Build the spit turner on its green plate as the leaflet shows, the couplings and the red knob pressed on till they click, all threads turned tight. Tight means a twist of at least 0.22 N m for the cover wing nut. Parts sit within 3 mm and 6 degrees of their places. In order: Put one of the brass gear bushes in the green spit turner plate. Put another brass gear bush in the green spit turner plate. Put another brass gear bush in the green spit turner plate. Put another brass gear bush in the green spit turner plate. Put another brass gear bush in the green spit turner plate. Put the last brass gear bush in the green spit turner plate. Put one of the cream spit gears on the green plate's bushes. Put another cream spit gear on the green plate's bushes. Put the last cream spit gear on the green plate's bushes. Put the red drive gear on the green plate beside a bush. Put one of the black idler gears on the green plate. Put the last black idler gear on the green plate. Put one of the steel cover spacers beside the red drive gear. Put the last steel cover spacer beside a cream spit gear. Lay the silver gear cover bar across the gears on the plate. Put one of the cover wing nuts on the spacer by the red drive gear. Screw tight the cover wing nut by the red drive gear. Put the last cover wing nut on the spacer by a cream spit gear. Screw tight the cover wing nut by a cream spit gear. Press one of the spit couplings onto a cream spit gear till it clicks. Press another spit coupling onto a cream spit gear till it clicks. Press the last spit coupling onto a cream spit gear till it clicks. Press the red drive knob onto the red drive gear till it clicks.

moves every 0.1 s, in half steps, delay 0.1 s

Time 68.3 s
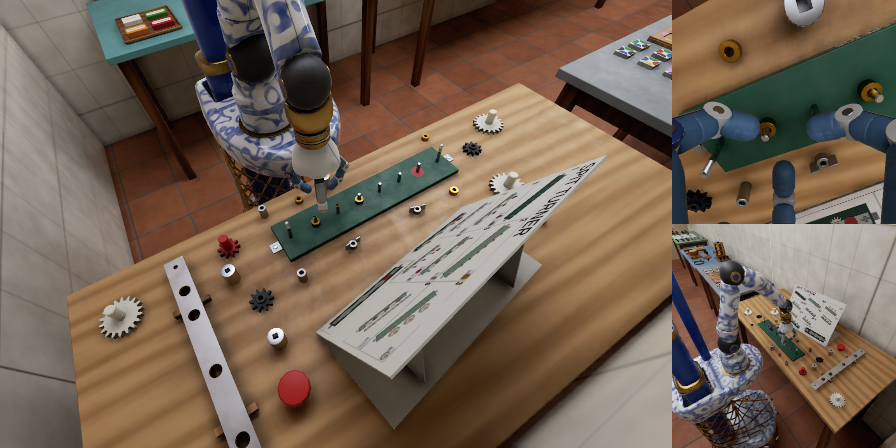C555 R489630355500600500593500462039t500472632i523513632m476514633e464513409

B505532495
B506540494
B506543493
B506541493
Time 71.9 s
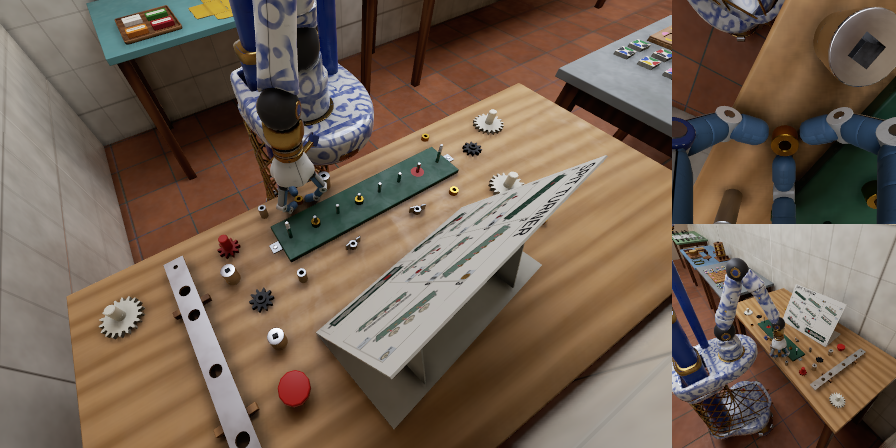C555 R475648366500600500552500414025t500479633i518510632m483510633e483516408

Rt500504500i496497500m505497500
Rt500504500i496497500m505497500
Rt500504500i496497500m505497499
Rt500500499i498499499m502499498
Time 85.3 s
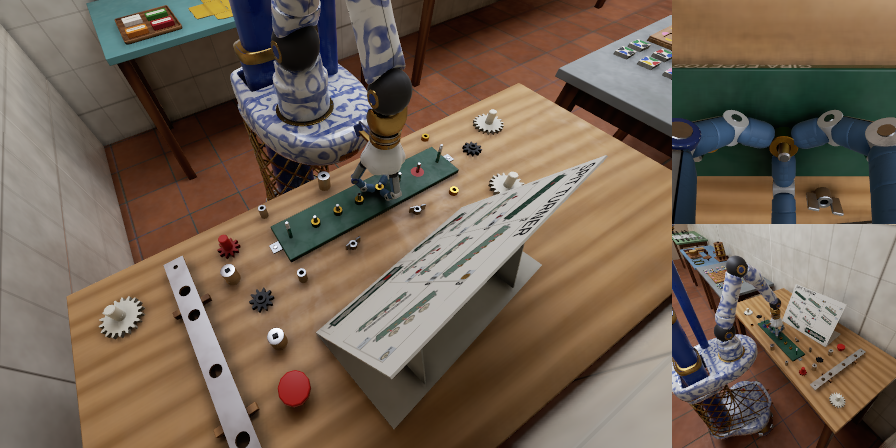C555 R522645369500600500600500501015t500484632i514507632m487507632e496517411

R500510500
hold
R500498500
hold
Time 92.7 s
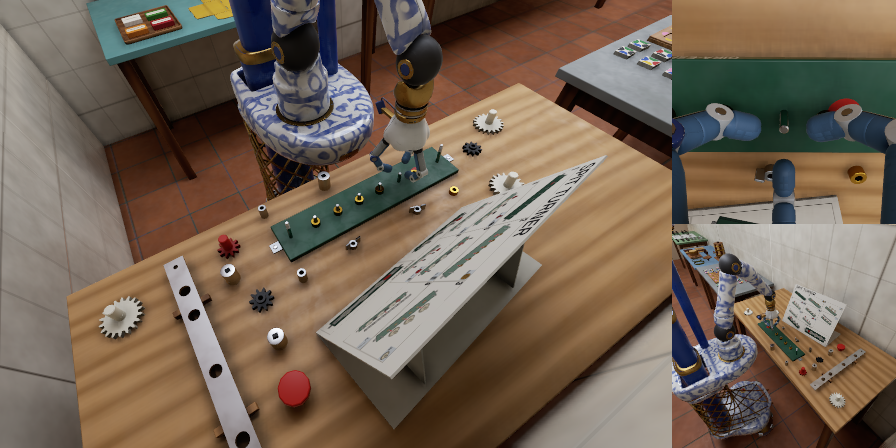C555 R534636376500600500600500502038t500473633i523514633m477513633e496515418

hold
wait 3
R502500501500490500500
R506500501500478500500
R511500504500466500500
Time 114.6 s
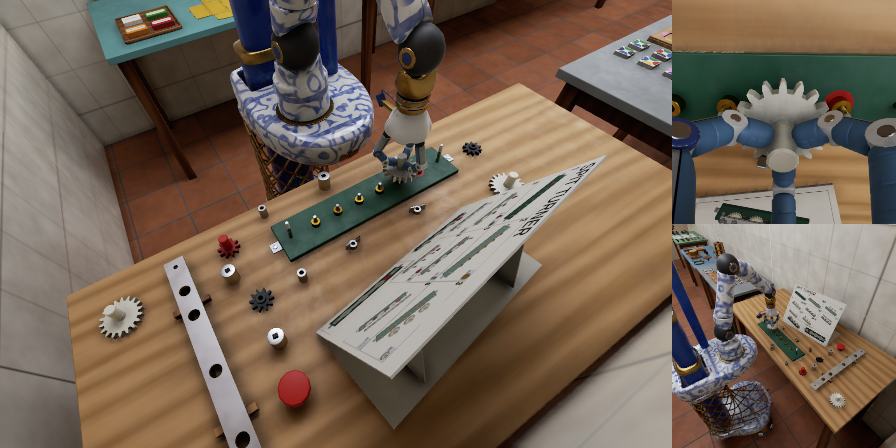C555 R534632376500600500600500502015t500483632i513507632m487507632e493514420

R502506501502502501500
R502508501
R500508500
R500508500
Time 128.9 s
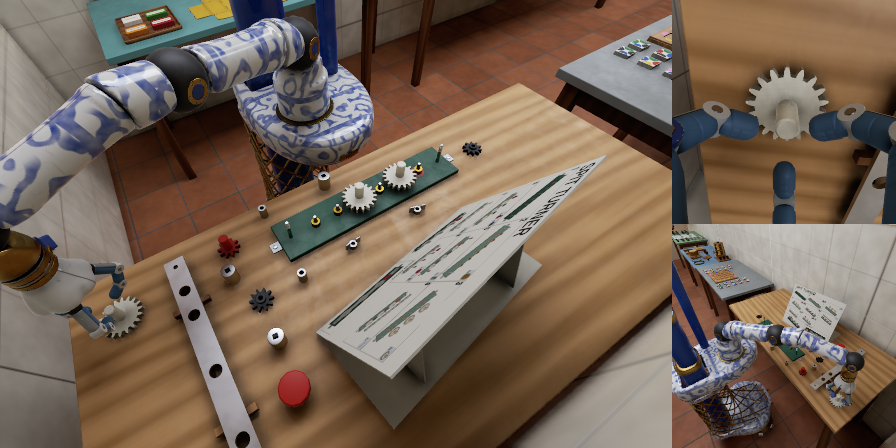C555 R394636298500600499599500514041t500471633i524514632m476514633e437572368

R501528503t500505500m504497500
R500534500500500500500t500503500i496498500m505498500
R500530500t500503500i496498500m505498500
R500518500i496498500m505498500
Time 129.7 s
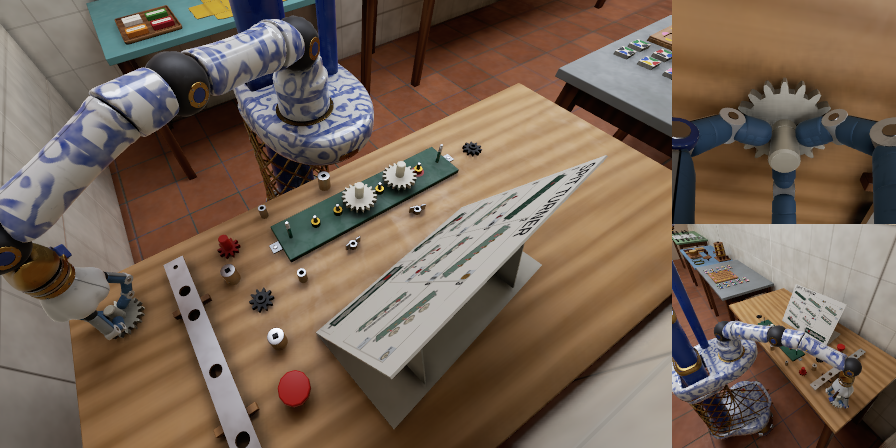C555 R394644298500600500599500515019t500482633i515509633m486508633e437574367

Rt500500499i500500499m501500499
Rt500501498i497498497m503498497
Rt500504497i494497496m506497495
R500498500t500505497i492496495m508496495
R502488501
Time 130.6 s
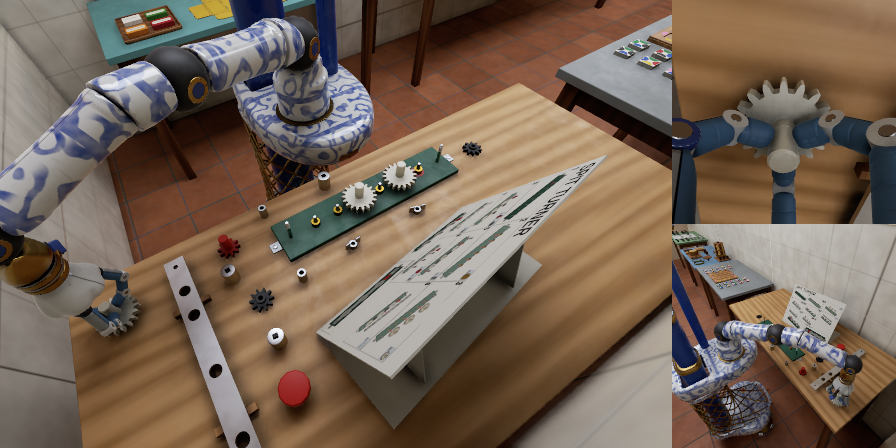C555 R395639299500600500599500515015t500483632i514508632m488507632e438570368

R569440537500504500500
R588452548e569384540
R595464555503504499500
R600474555503504499500
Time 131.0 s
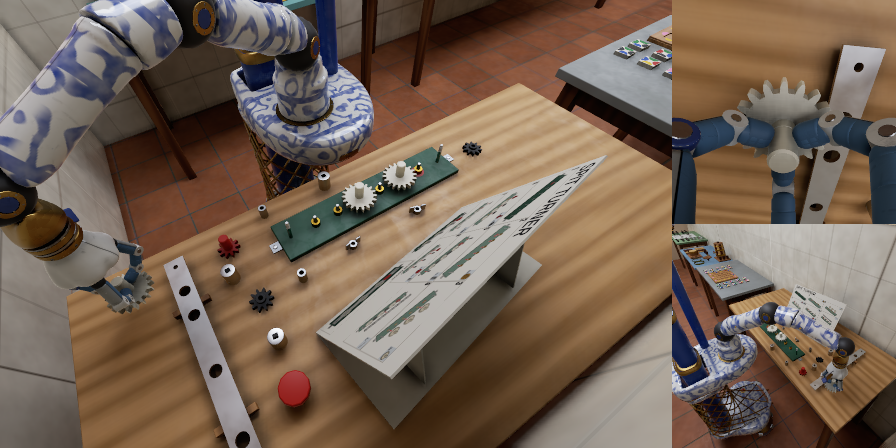C555 R408626306500600499599500513015t500483632i514508632m487507632e449547375

R602484556503504499500
R605490558503504499500
R605494558503504499500
R603496557501504498500
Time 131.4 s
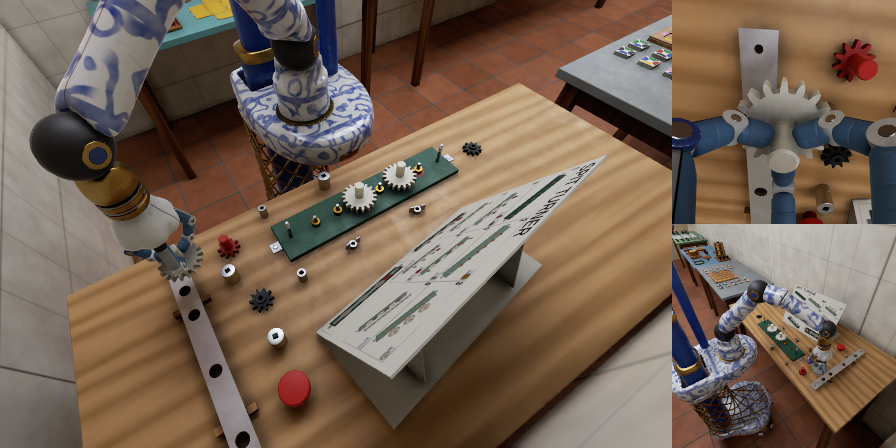C555 R431622318500600499600500509015t500483632i514508632m487507632e462530387

R602498556501506498500
R603500557
R603500557503504499500
R605498558503504499500
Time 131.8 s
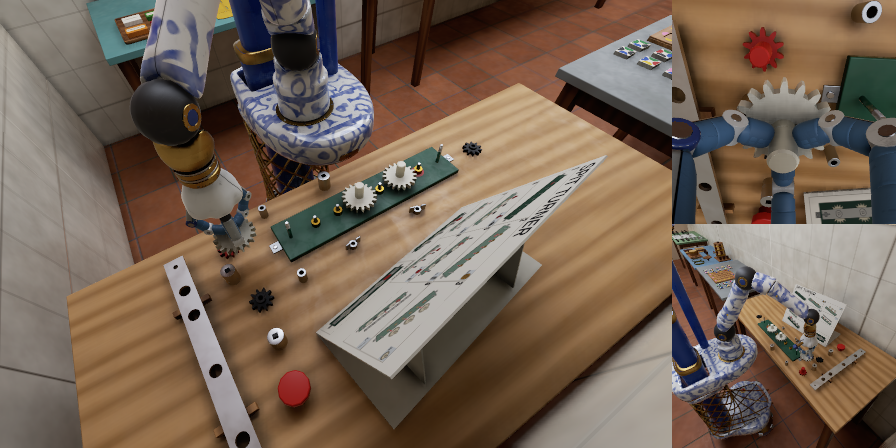C555 R453622330500600499600500506015t500483632i514508632m487507632e472520399

R603500557503504499500
R598504554503504499500
R589512546
R565526535501502498500
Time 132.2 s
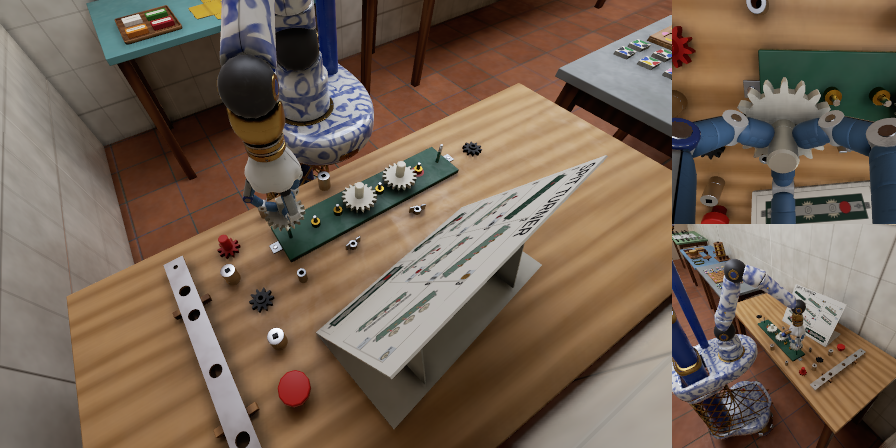C555 R475623342500600500600500502015t500483632i514508632m487507632e478515410

R541538521
R516536509
R505528503
R500514500
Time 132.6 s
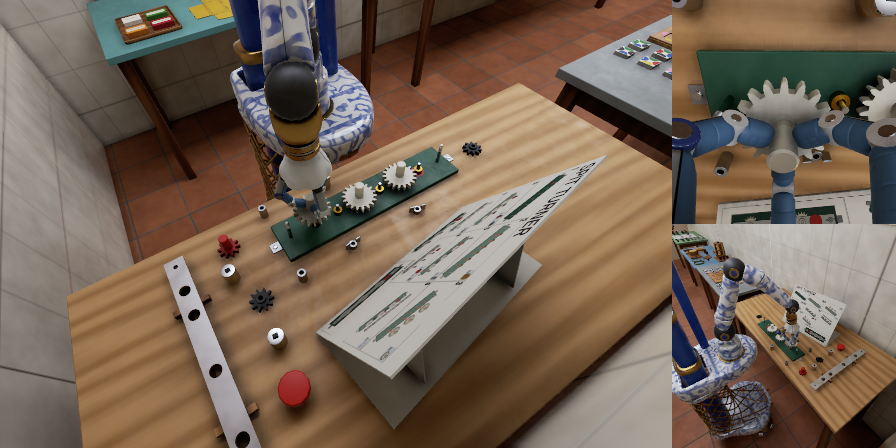C555 R485630347500600500600500502015t500483632i514508632m487507632e481515410

hold
R500500500
hold
R500500500
R502502501499500502500
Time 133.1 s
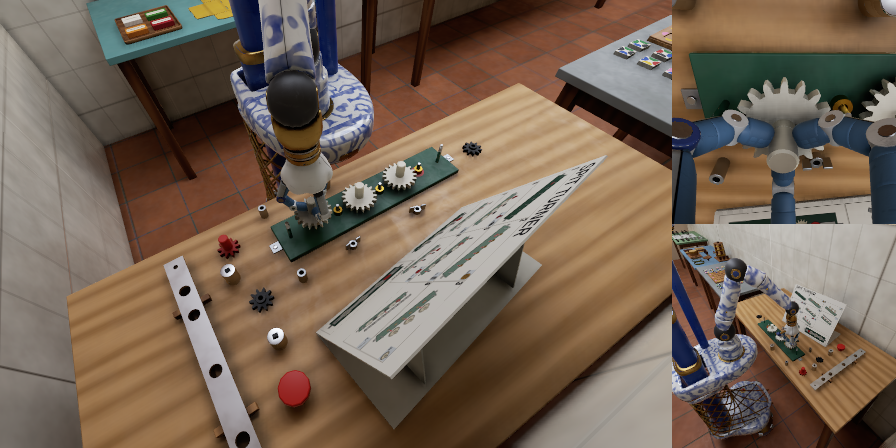C555 R485632347500600500600500502015t500483632i514508632m487507632e481516408

R503504502
R502506501499498502500i494496497m507497496
R500508500
R500510500
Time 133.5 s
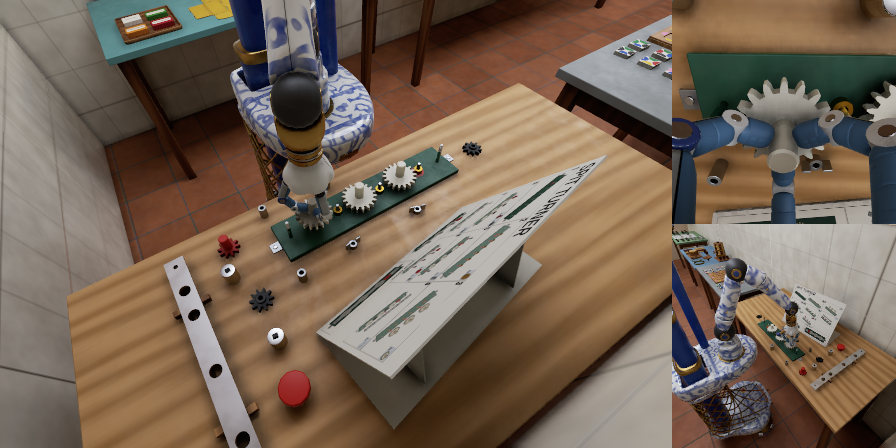C555 R485633347499600499600501502015t500483632i514508632m487507632e481516408

R500510500
R500508500
R500508500
R500510500
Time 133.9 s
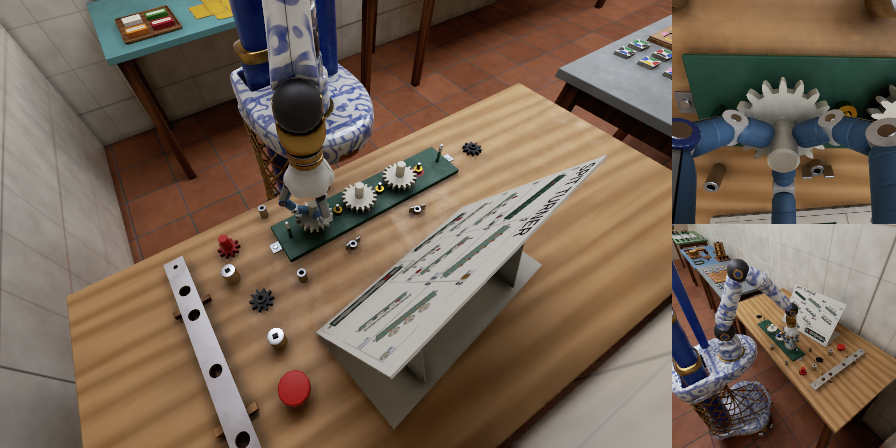C555 R485635347499600499600501502015t500483632i514507632m488507632e482517407

R500510500
R500508500
R500508500
R500510500
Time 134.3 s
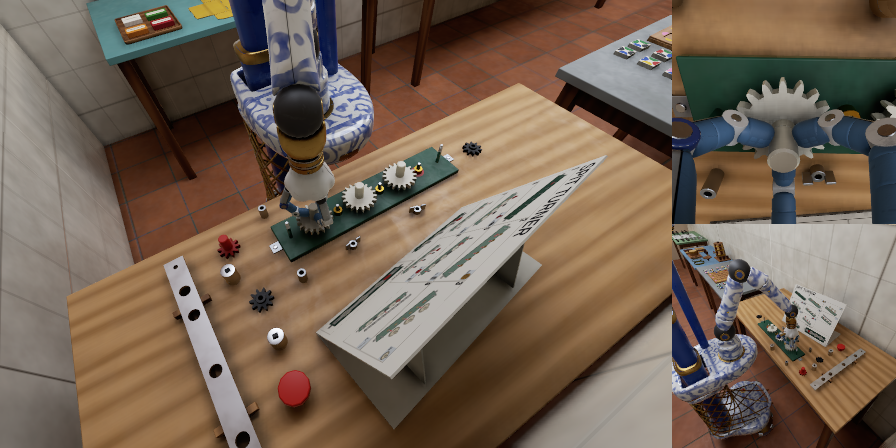C555 R485637347499600500600501502015t500483632i514507632m488507632e482517405

R500508500
R500504500
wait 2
Rt500502499i497498498m503498498
R500500500t500500501i499500500m501500500
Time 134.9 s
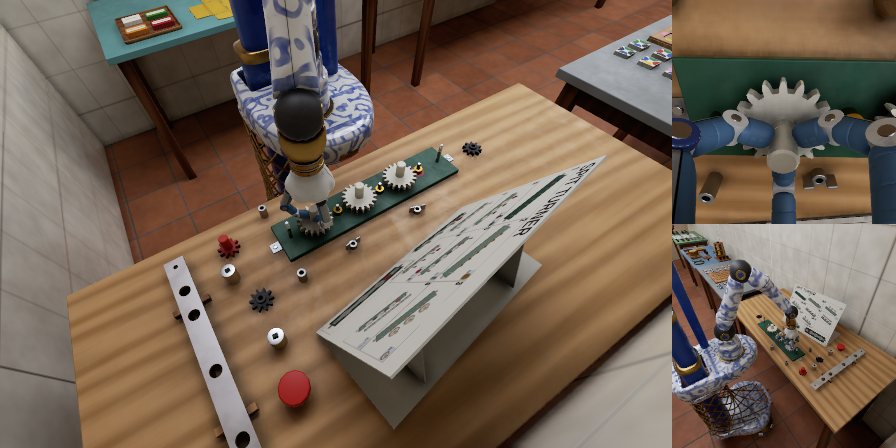C555 R485638347499600499600501502016t500483632i514508632m487507632e482518404

Rt500499500i501500500m499501500
Rt500498500i501501500m499501500
Rt500498500i502501500m498501500
R500498500t500497500i503501500m498501500
R500482500t500492500i508505500m491505500
R498464499t500491500i508505500m490506500
R484450495500496500500
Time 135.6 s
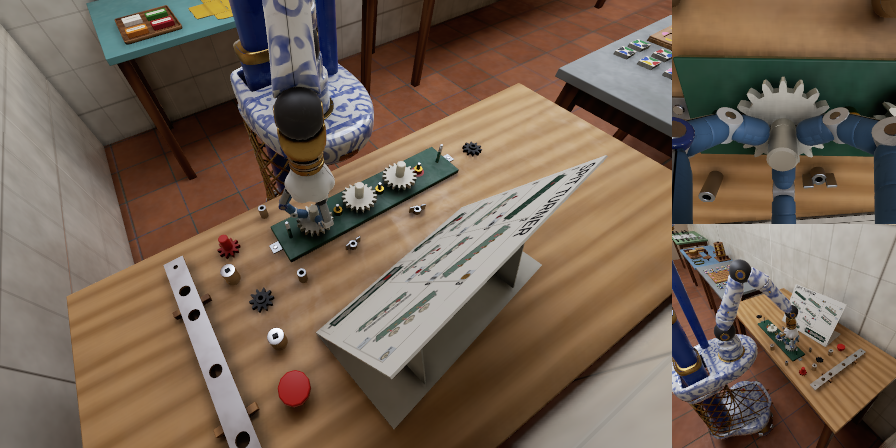C555 R485637347499600500600501502025t500478633i518510632m483509632e482517405

R462448490500492500500
R429462480500484500500
R400482470500478500500i501501500
R385496464502474501500
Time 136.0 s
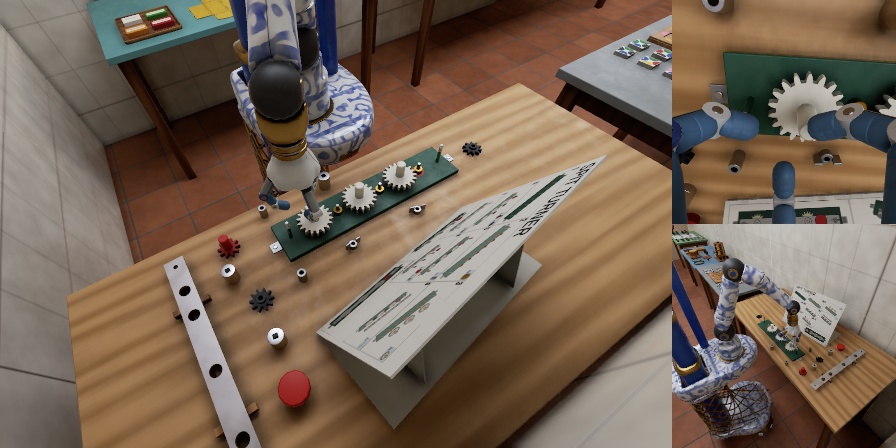C555 R477627345499600499600501509040t500471633i524514632m475514633e479515410

R383502467502472501500
R389508468500474500500
R397516471500476500500
R419528476500482500500
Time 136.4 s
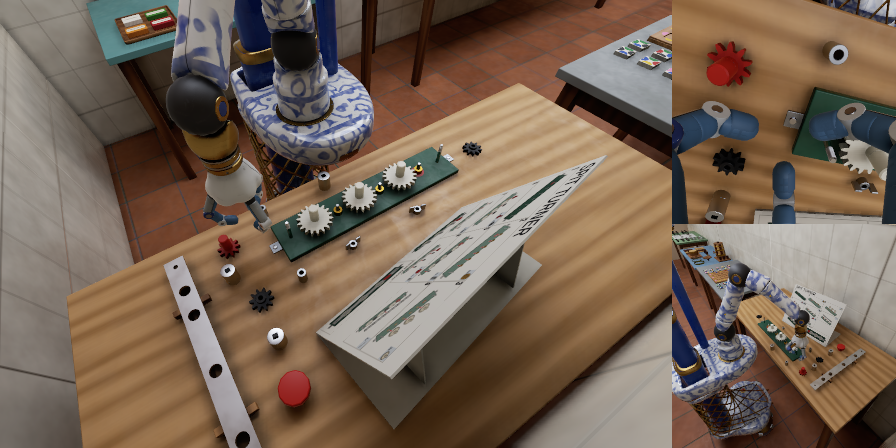C555 R452627338500600500596500529041t500471633i525514632m475514633e471519402

R444534484499486502500
R470532492
R489528496497496501500
R498516499
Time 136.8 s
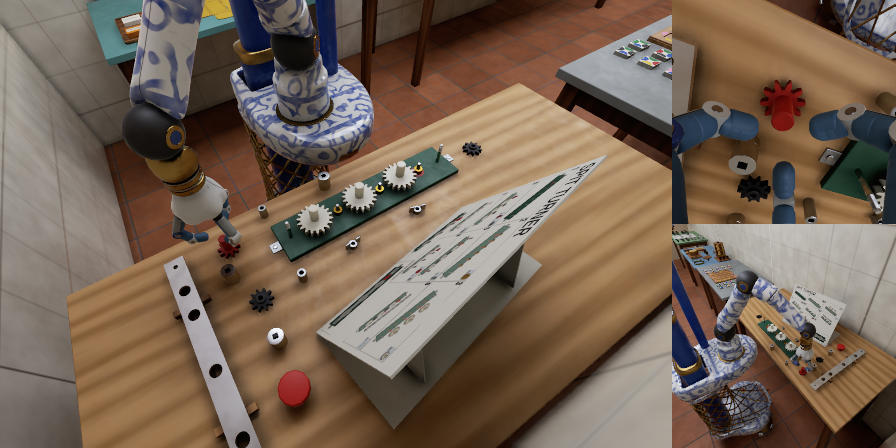C555 R439633335500600500592500539041t500471633i525514632m475514633e464523395

hold
hold
hold
R502508501t500506500i496498500m504498500
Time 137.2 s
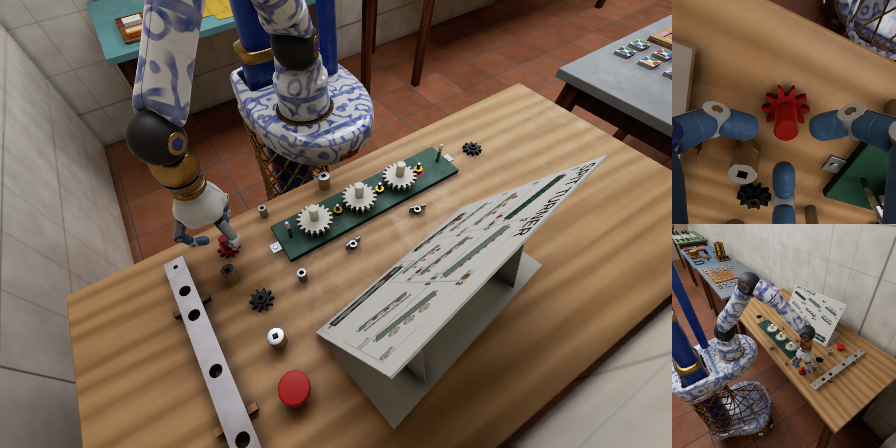C555 R439636335500600500592500539041t500471633i525514632m475514633e464524394

R502518504
R501530503i496498500m504498500e503510483
R500536500t500503500i496498500m504498500
R501530498t500502500i496498500m504498500
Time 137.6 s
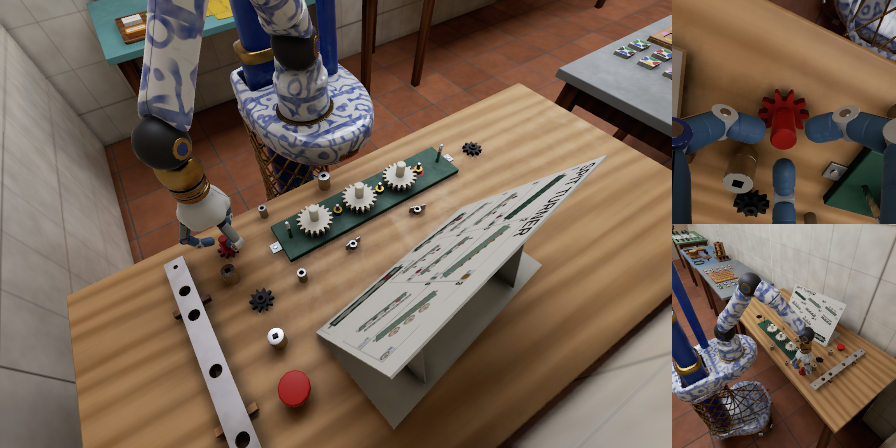C555 R439639335500600500592500540032t500477633i521512632m479512633e464525392

R499518502t500503500i496498500m504497500
Rt500503500i496497500m504497500
Rt500503500i496497500m504497500
Rt500504500i496497500m504498500
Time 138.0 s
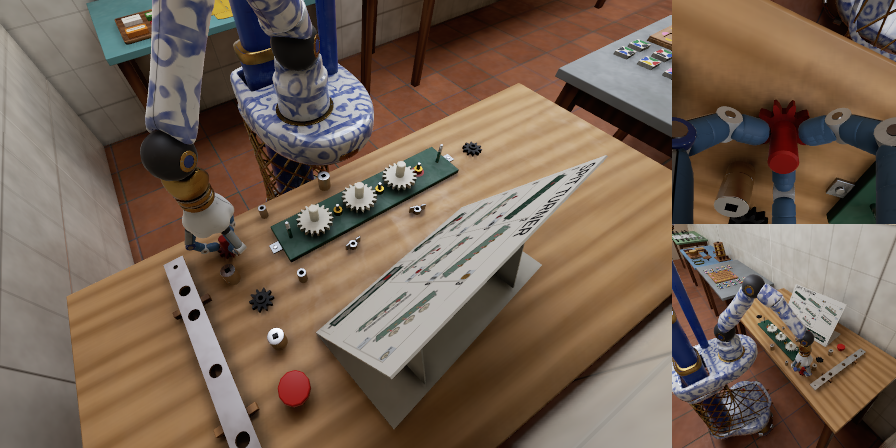C555 R439644335500600500592500539024t500480633i517510632m483509633e463527390

Rt500504500i496498500m505498500
Rt500504500i498499500m502499500
Rt500500499i497499498m503499498
Rt500502497i495497496m505497496
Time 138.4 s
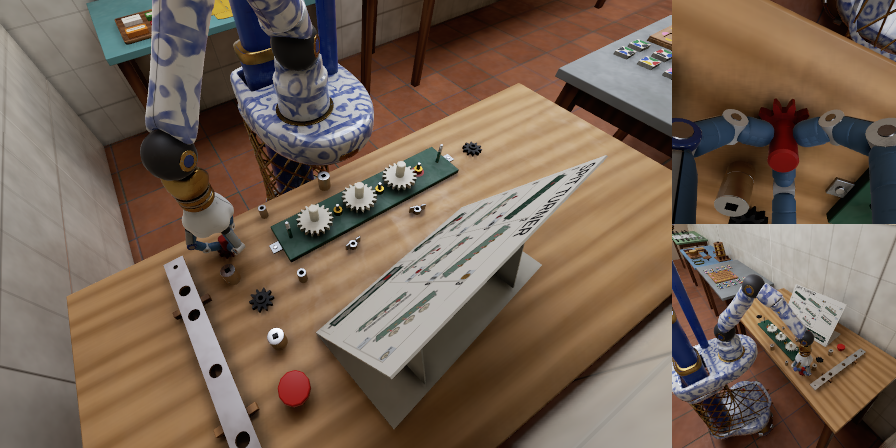C555 R439644335500600499592500539017t500483633i514508633m486508633e463527390

R500498500t500503497i493496495m507496495
R500488500i494497496m506496496
R502474501
R511456504502502501500
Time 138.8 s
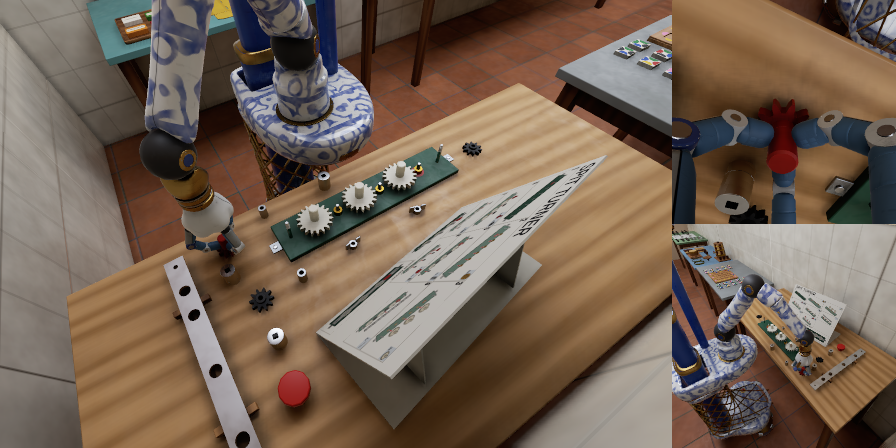C555 R439643335500600500592500539016t500483632i513507632m487507632e463526391

R524442511502504501500
R547438522500506500500
R571444534500508500500
R592454541501510498500
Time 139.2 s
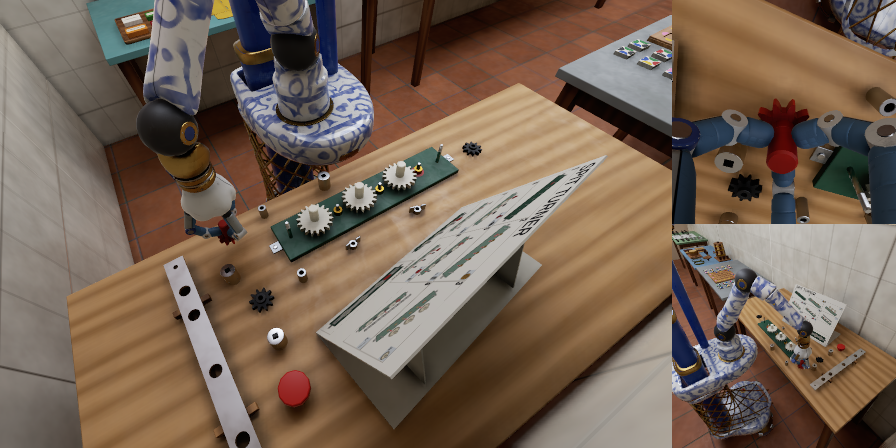C555 R444632338500600500593501537016t500483632i513507632m487507632e468521399

R605464546501510498500
R607476550501510498500
R606484552503512499500
R609488551503512499500
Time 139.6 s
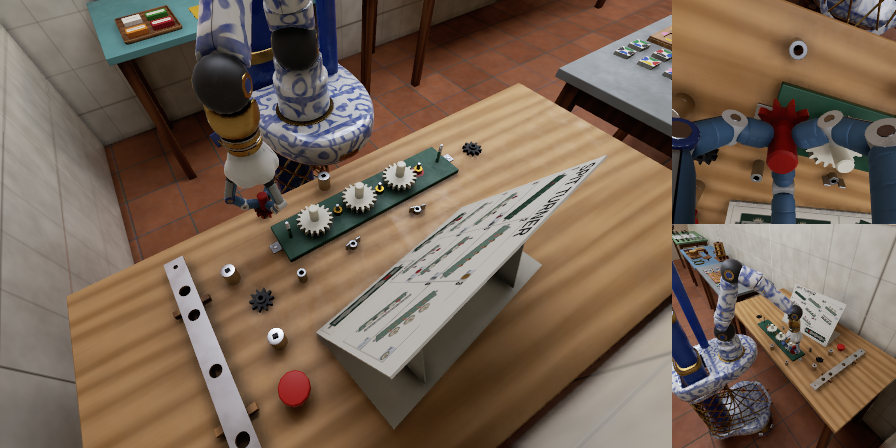C555 R465624347500600499595501530016t500483632i513507632m487507632e475514413

R610492549501512498500
R610496549501512498500
R611500552501512498500
R611500552501512498500
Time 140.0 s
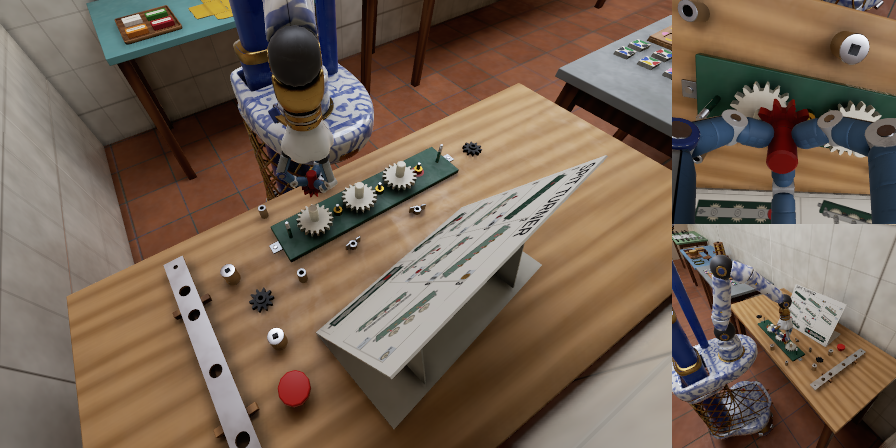C555 R489622358499600500598501521015t500483632i513507632m487507632e479512423

R611500552501512498500
R612500550501512498500
R612500550501512498500
R611500552501510498500
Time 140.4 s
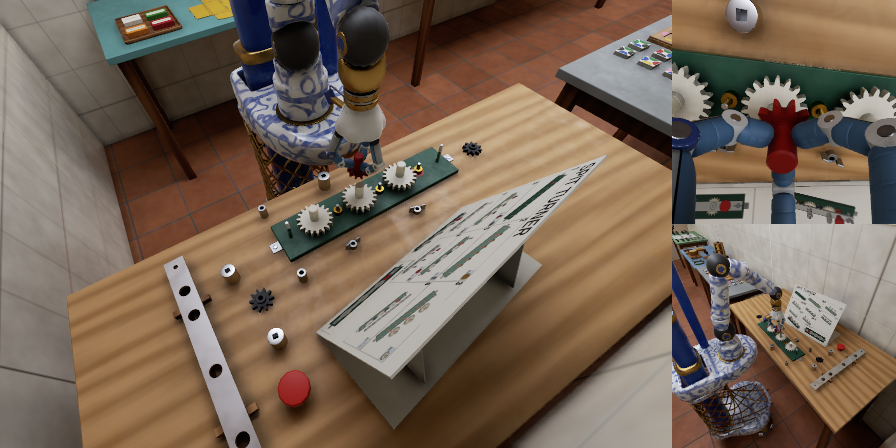C555 R512622368499600499599501512015t500483632i513507632m487507632e482511426

R611502552502510497500
R606506549502510497500
R595512543501508498500
R569528533501506498500
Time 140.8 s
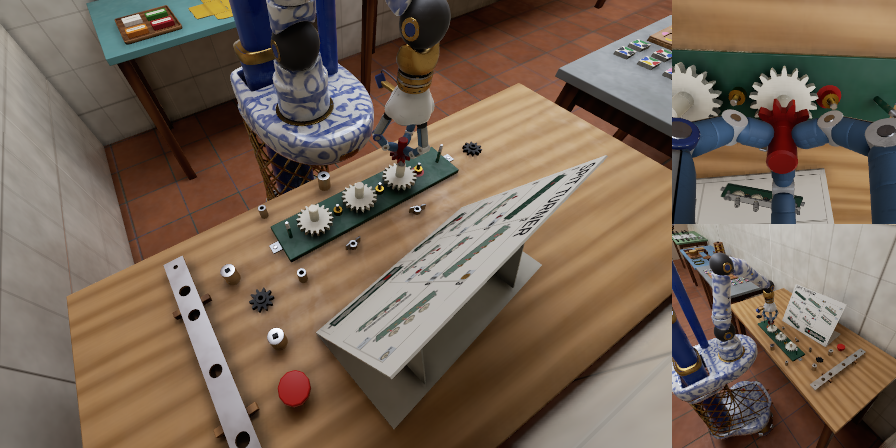C555 R536622379499600500600501504015t500483632i513507632m487507632e488512424

R539542520i495496497m506497496
R517540507
R506530501
R500516500
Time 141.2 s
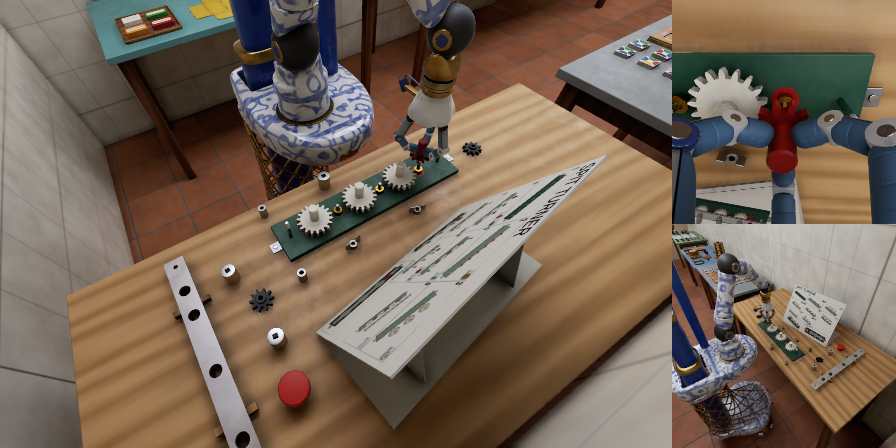C555 R546630383499600500600501501015t500483632i514507632m487507632e495515419

hold
hold
hold
R500500500500502500500
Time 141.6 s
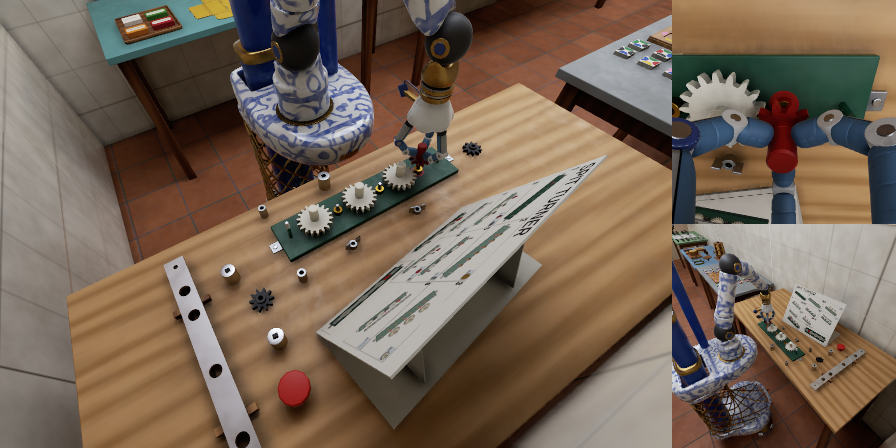C555 R546632383500600500600500501015t500483632i514507632m487507632e496515418

R501502498500504500500
R503506499
R501510498
R500510500502500501500
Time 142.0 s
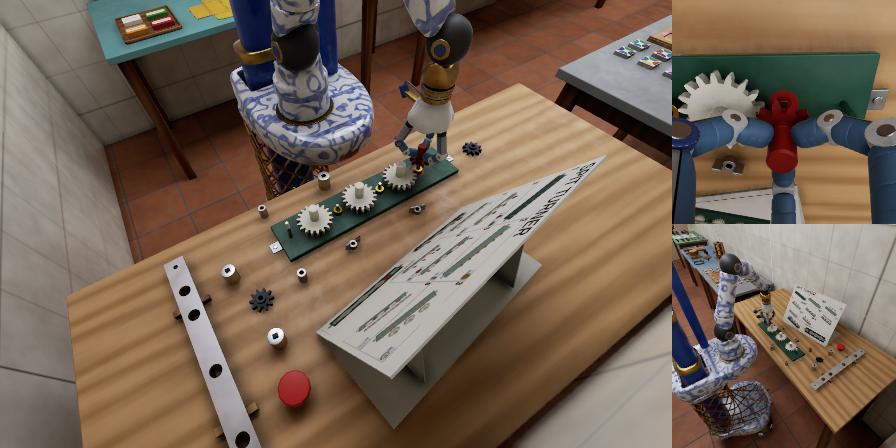C555 R546632383500600500600500500015t500483632i514507632m487507632e497515417

R500510500
R500512500
R499512502
R500510500
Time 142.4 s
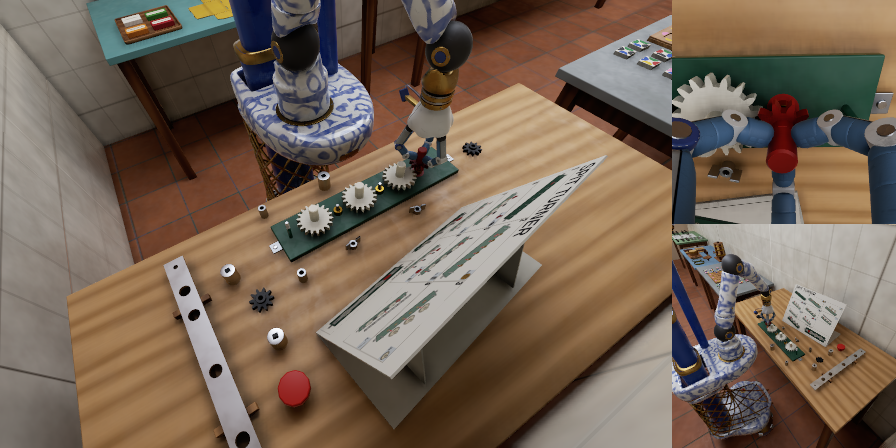C555 R546635383499600501600501500015t500483632i514507632m487507632e498516415

R500510500
R498510499
R498512499
R500508500
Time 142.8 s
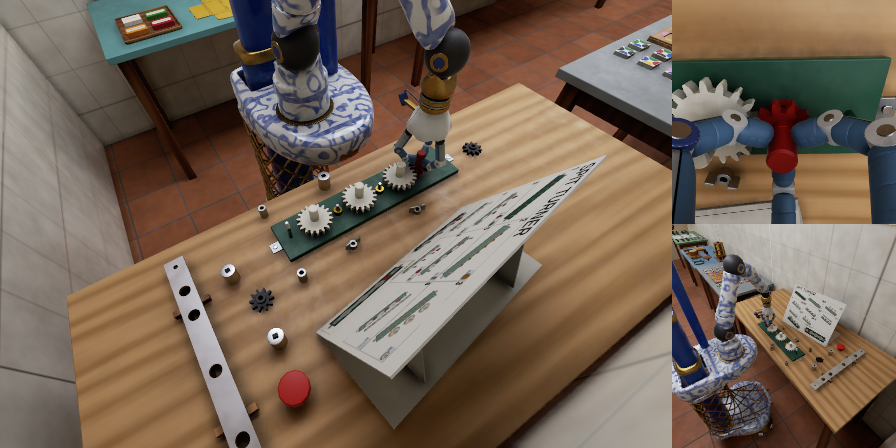C555 R546637383499600501600501500015t500483632i514507632m487507632e499517414

hold
hold
Ri495497497m504497497
hold
Rt500502499i497499499m502498499
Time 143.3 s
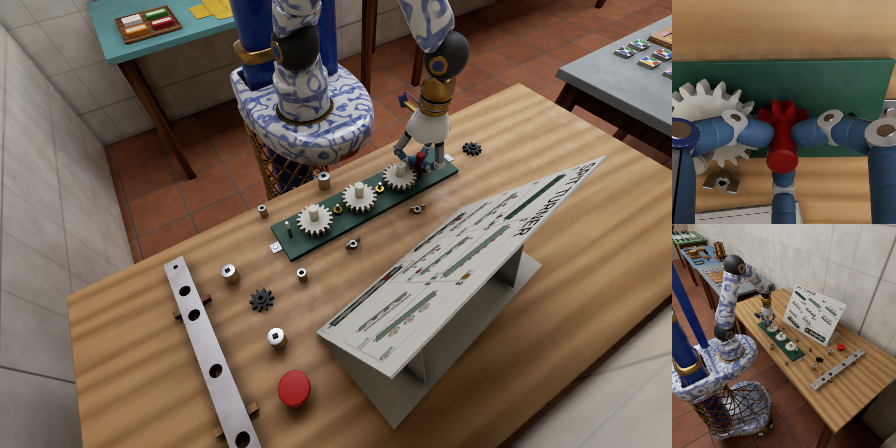C555 R546638383499600501600501500015t500483632i514507632m487507632e500517414

Rt500501500i499500500m501500500
Rt500499500i501500500m500501500
R500500500t500498500i502501500m499501500
Rt500497500i502501500m498501500
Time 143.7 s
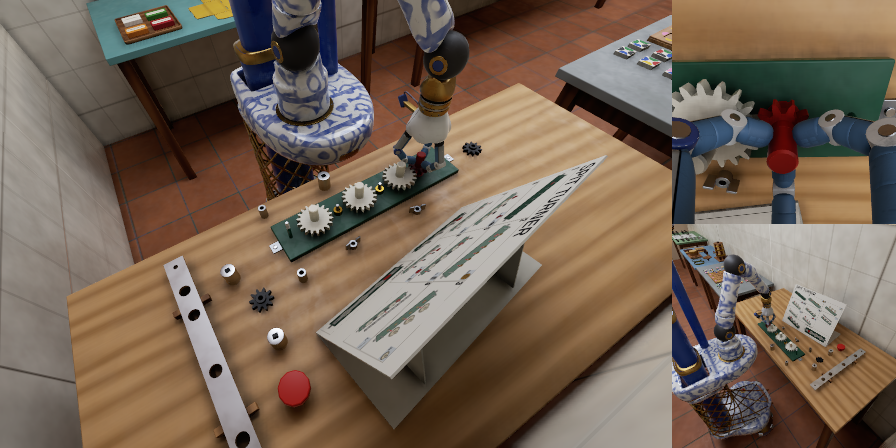C555 R546638383499600501600501500018t500482632i514508632m486508632e499517414

Rt500497500i503501500m497501500
R500490500t500496500i505503500m495503500
R500472500i504503500
R507458504500506500500
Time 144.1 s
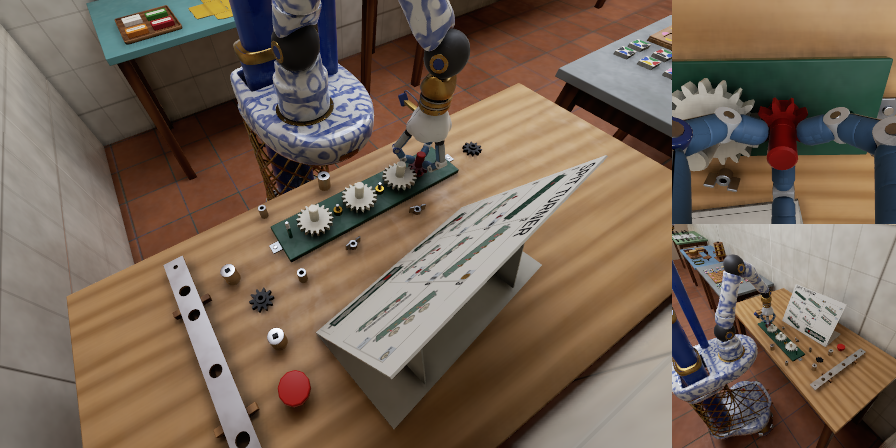C555 R546637383499600501600501500026t500478632i518510632m482510632e499517414

R521448512499514502500
R548456525500528500500
R579474543500544500500
R600492555500558500500
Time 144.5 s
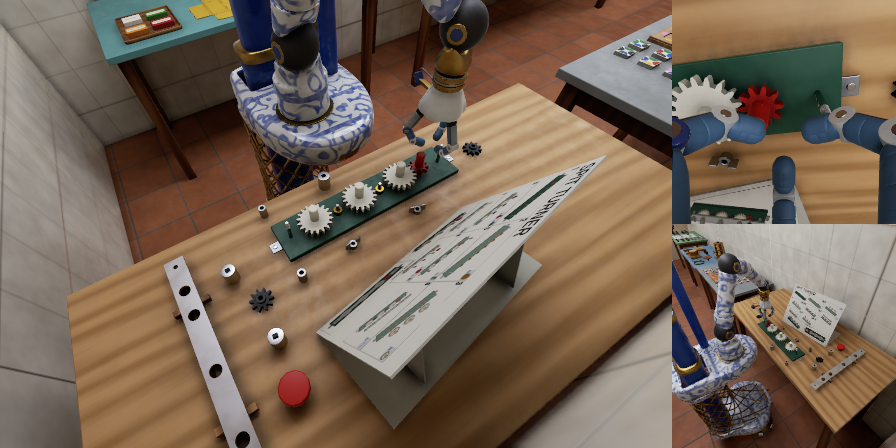C555 R554627387499600500599501484030t500477632i520511632m481511632e497515419

R607504559500564500500
R602518556501564498500
R589538549499558497500
R567554536499550497500
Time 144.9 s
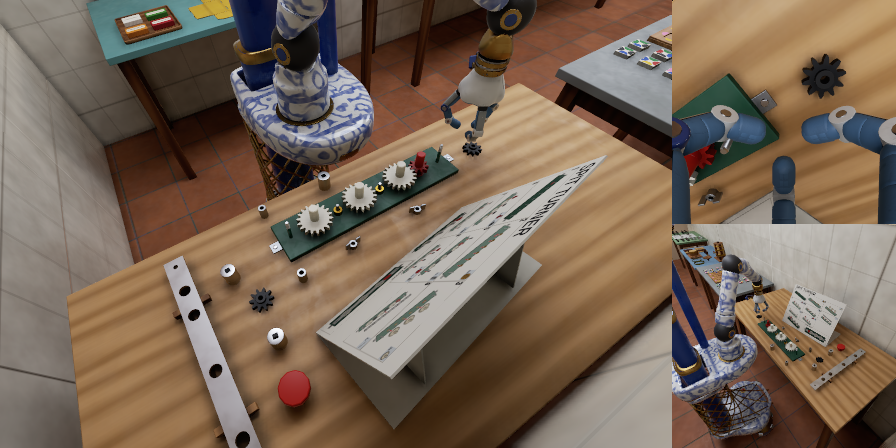C555 R576629399499600500581501442030t500477632i520511632m481511632e511520419

R543562522499540497500
R519554511501526498500
R505540503501514498500
R500524500499506497500
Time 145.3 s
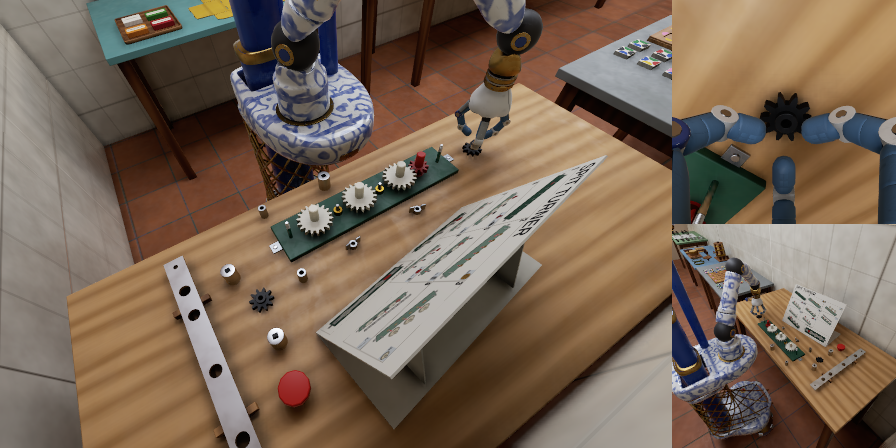C555 R584641403499600500563501423030t500477632i520511632m481511632e523527419

hold
hold
R499500497500500500500
hold
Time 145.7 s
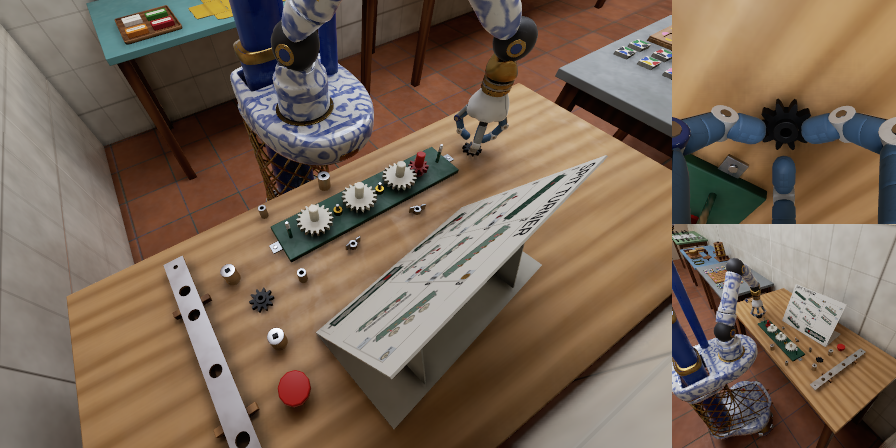C555 R584643403500600500562500422030t500477632i520511632m481511632e524528419

hold
R501504498
R501506498
R501508498
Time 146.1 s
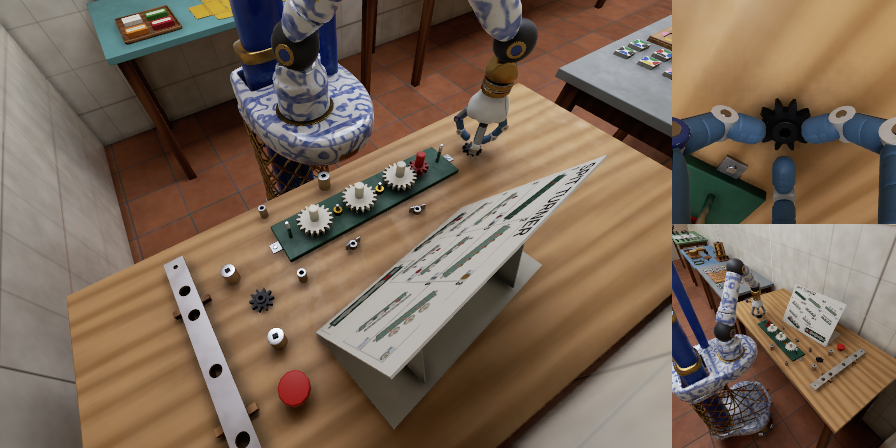C555 R584644403500600500562500422030t500477632i520511632m481511632e524528418

R500508500
R500508500
R500506500
R500506500
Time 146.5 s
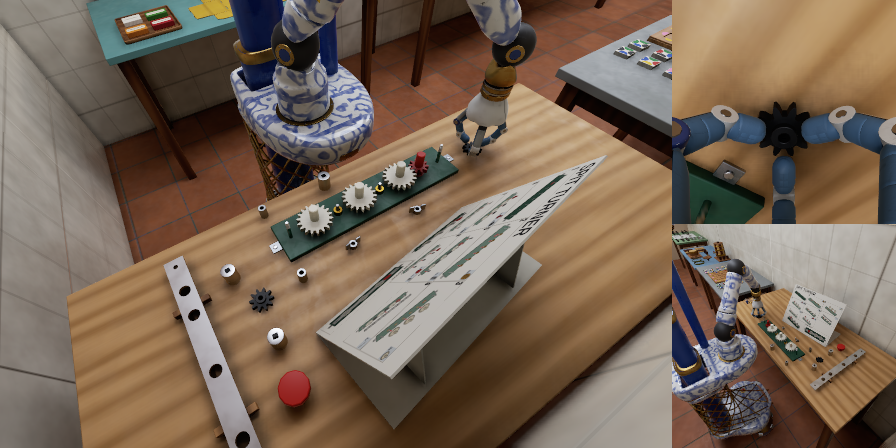C555 R584645403500600500562500422030t500477632i520511632m481511632e525529418

R500508500
R500508500
R500506500
R500498500t500500501m499501501
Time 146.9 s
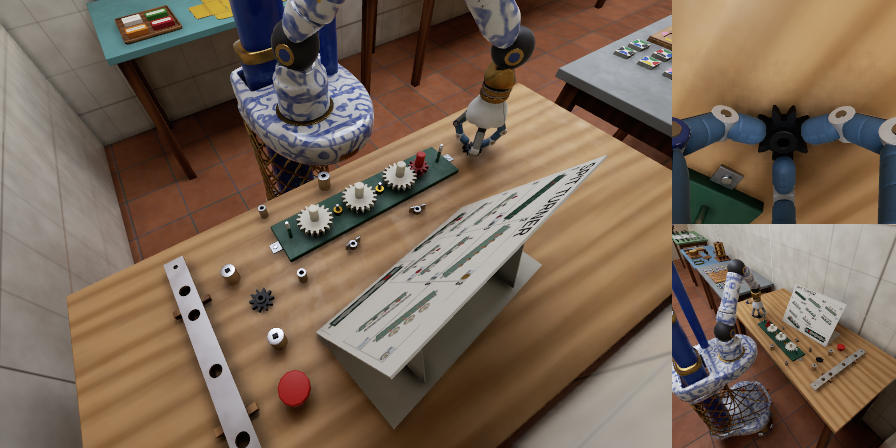C555 R584647403500600500562500422029t500477632i520511632m481511632e526530418

Ri500501501
hold
hold
hold
hold
